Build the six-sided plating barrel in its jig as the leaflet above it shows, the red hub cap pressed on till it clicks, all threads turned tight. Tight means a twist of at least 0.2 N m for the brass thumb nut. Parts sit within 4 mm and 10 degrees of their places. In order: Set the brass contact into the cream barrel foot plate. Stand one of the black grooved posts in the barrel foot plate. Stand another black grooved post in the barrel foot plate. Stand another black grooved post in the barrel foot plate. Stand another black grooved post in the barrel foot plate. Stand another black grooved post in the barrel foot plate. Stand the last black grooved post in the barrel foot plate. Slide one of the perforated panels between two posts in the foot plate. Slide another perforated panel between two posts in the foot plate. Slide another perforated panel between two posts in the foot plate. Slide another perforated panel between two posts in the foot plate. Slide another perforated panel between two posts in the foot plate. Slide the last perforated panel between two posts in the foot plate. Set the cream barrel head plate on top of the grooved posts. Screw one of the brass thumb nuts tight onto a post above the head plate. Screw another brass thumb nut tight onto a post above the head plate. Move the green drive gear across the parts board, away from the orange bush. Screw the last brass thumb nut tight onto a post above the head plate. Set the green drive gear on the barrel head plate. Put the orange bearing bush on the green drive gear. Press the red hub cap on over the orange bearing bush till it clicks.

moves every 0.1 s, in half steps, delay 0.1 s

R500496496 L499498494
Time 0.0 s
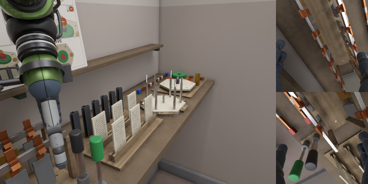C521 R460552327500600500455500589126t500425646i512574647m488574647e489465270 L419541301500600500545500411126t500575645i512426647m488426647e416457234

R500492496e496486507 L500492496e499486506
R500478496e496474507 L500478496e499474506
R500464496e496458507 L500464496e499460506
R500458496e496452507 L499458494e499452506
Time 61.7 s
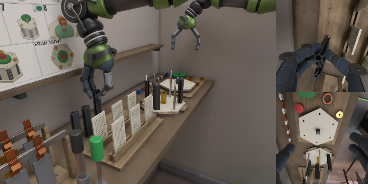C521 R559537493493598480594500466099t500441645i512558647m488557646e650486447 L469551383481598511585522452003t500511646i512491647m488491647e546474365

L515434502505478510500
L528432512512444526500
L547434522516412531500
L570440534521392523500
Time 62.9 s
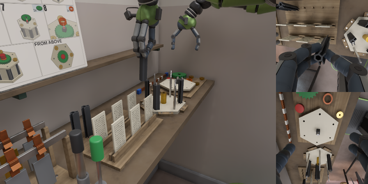C521 R559538493493598480594500466099t500441645i512558647m488557646e650486448 L511526405490597479541523588003t500511646i512491647m488491647e583486359

L625482564503382499500
L612500558503380499500
L583520545503392499500
L550538526503418499500
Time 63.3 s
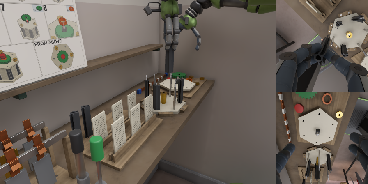C521 R560537493493598480594500466099t500441645i512558647m488557646e650486448 L529525415504597477482523596003t500511646i512491647m488491647e591486354

L521538511502450501500
L508526503500476500500
hold
hold
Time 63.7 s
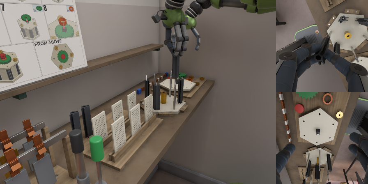C521 R559537493493598480594500466099t500441645i512558647m488557646e650486448 L533531417510597480454523586003t500511646i512491647m488491647e594486351

hold
L502500497504498500500
L502504497508496503500
hold
L501504498
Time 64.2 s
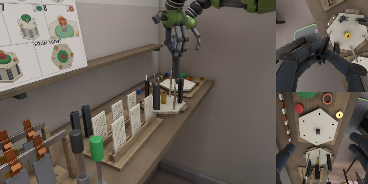C521 R559538493493598480594500466099t500441645i512558647m488557646e650486448 L533531417510598483453520586003t500511646i512491647m488491647e595486350

L501506498
L501508498
L503510499
L503510499
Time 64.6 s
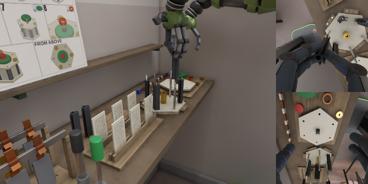C521 R559537493493598480594500466099t500441645i512558647m488557646e650486448 L533532417509598483453519586003t500511646i512491647m488491647e596486349

hold
hold
hold
L501534498
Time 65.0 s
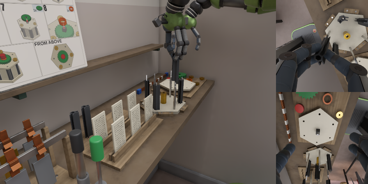C521 R559537493493598480594500466099t500441645i512558647m488557646e650486448 L533533417509598483453519586003t500511646i512491647m488491647e596486349

L501570498501502503500
L502598497
L501604498
L501606498
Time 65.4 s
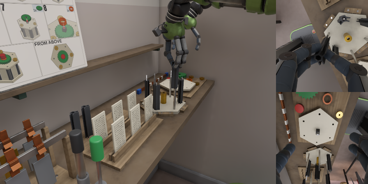C521 R559537493493598480594500466099t500441645i512558647m488557646e650486448 L533545417509598483453519586003t500511646i512491647m488491647e596486349

L501600498
L503574499
L503542499
L503516499
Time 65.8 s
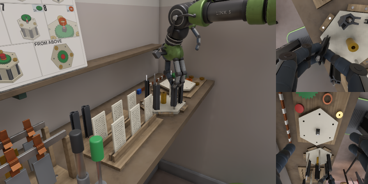C521 R559537493493598480594500466099t500441645i512558647m488557646e650486448 L533560417509598483453519586003t500511646i512491647m488491647e595486350

hold
L501500498
hold
hold
L501502498t500495498i500504498m500504498
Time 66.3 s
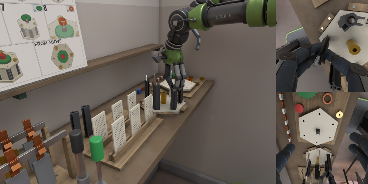C521 R560537493493598480594500466099t500441645i512558647m488557646e650486448 L533563417508598483453518586003t500511646i512491647m488491647e595486350

Lt500501500i500501500m500501500
Lt500502500i500499500m500498500
L503500499t500503500i500497500m500497500
L503498499t500503500i500496500m500496500
L503492499t500508500i500491500m500492500
L501468498t500511500i500485499m500486500
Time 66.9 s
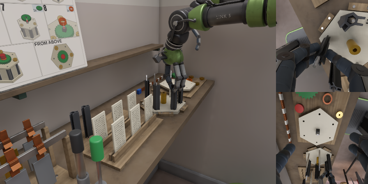C521 R559538493493598480594500466099t500441645i512558647m488557646e650486448 L533562417508598483453518586013t500516646i512486647m488486647e595486350

L501444498i500488500m500490500
L496424495500498500500i500494500
L487420490502494501500i500499500
L451434472505484503500
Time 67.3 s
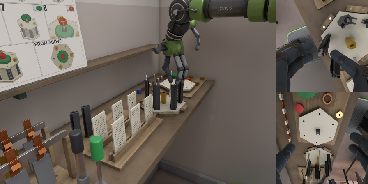C521 R559537493493598480594500466099t500441645i512558647m488557646e650486448 L533553417508598484453518586031t500525646i512475647m488476647e596486349

L415454452507472504500
L381476433508464505500
L368488425508460505500
L361498421509460508500
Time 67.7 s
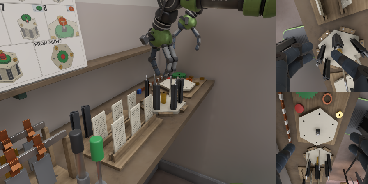C521 R560537493493598480594500466099t500441645i512558647m488557646e650486448 L518546409508599490439513578032t500525646i512476647m488476647e596486351

L359500419508462510500
L359502419507466511500
L361502421505468510500
L361506421505472510500
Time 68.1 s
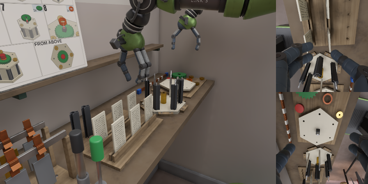C521 R559537493493598480594500466099t500441645i512558647m488557646e650486448 L493546395505600497422506563032t500525646i512476647m488476647e587486355

L368514425507474511500
L391528437505480510500
L421544456504486509500
L454558479
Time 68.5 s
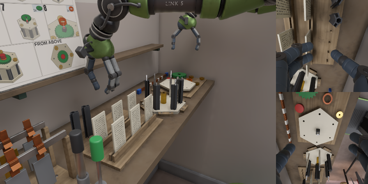C521 R559537493493598480594500466099t500441645i512558647m488557646e650486448 L472549383500600501414500551032t500525646i512476647m488476647e572484357

L474566496501498506500
L484562507
L486554510
L490538508
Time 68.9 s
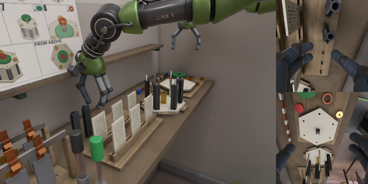C521 R559537493493598480594500466099t500441645i512558647m488557646e650486448 L466560382498600501413497549032t500525646i512476647m488476647e565482358

L494526506
hold
hold
hold
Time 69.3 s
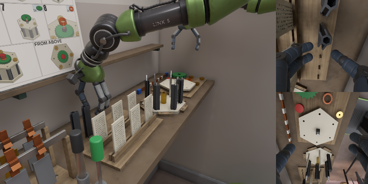C521 R559537493493598480594500466099t500441645i512558647m488557646e650486448 L464565383498600501413497549032t500525646i512476647m488476647e562481359

L503498499
hold
L499500497
L492502483
L483504466
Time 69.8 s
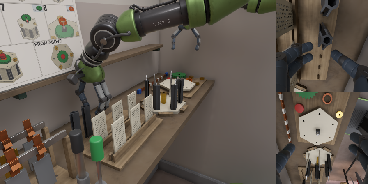C521 R559537493493598480594500466099t500441645i512558647m488557646e650486448 L465565383497600501413497549032t500525646i512476647m488476647e562481359

L479506458
L479506461
L488504474
hold
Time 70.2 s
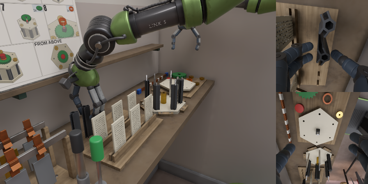C521 R559537493493598480594500466099t500441645i512558647m488557646e650486448 L461566376498600502413497549032t500525646i512476647m488476647e557479357

hold
hold
hold
hold
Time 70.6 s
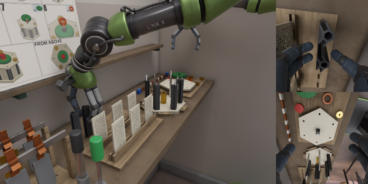C521 R559537493493598480594500466099t500441645i512558647m488557646e650486448 L460567375497600501413497549032t500525646i512476647m488476647e557479357

Lt500494500i500505500m500505500
hold
Lt500494500i500505500m500505500
Lt500494500i500505500m500506500
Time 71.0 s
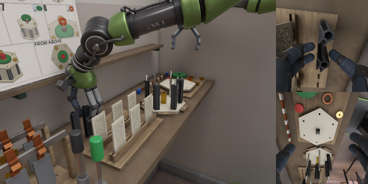C521 R559537493493598480594500466099t500441645i512558647m488557646e650486448 L460567375497600501413497549023t500520646i512480647m488480647e557479357

Lt500494500i500505500m500505500
Lt500494500i500505500m500506500
Lt500499500i500502500m500501500
Lt500496498i500503499m500503499
Lt500492497i500505498m500506498
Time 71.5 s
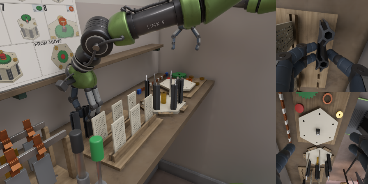C521 R559537493493598480594500466099t500441645i512558647m488557646e650486448 L460566376497600501413497549015t500516647i512483647m488483648e557479357

Lt500490496i500507497m500508497
L502492501
L502482501
L503472499t500493498i500506498m500506498
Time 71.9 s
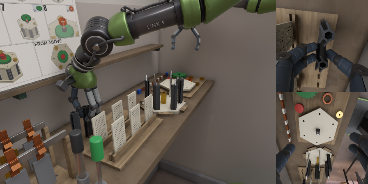C521 R559537493493598480594500466099t500441645i512558647m488557646e650486448 L460566376498600501413497549014t500515646i512484647m488484647e557479357

L503466499
L503466499
L503474499
L506482499
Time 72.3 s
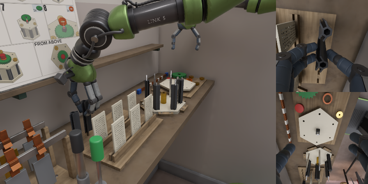C521 R559537493493598480594500466099t500441645i512558647m488557646e650486448 L460561376497600502413497549014t500515646i512484647m488484647e560480357

L510488495
L515480491
L519464488
L518450490
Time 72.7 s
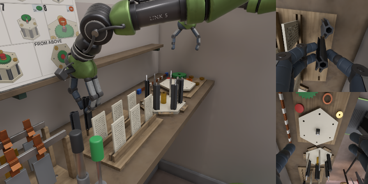C521 R559538493493598480594500466099t500441645i512558647m488557646e650486448 L461559375497600501413497549014t500515646i512484647m488484647e562481356

L513442494
L514436508498502499500
L524432529498504499500
L544436558500510500500
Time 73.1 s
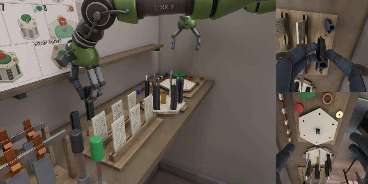C521 R559537493493598480594500466099t500441645i512558647m488557646e650486448 L464550374497600501413497550014t500515646i512484647m488484647e566482356

L565444585501516498500
L580456602501520498500
L587462611500524500500t500492497m500507498
L587468613500526500500t500491496i500507498m500508497
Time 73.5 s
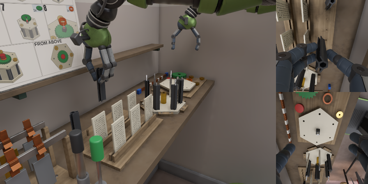C521 R559537493493598480594500466099t500441645i512558647m488557646e650486448 L473540387498600501417498556014t500515646i512484647m488484647e573484357

L589472614501526498500t500490496
L587474613501526498500
L587472613503528499500t500491497i500508497
L587472613503530499500
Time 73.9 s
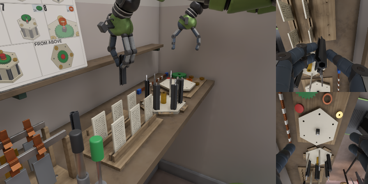C521 R559537493493598480594500466099t500441645i512558647m488557646e650486448 L490534409498600501429498570008t500511644i512486646m488486646e582485359

L589472614503530499500
L589474614501528498500
L588478616501528498500
L582492610501526498500
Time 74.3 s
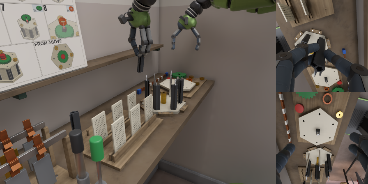C521 R559537493493598480594500466099t500441645i512558647m488557646e650486448 L503530427498600502440497580007t500511644i512487646m488486646e583486360

L574518598503522499500
L557540571503514499500
L532548539
L515538514
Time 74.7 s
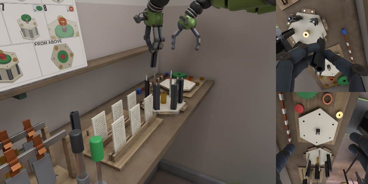C521 R559538493493598480594500466099t500441645i512558647m488557646e650486448 L516532445499600502452497588007t500511644i512487646m488486646e583485364

L503522502t500497499i500503499m500505498
hold
Lm500505499
L501498498
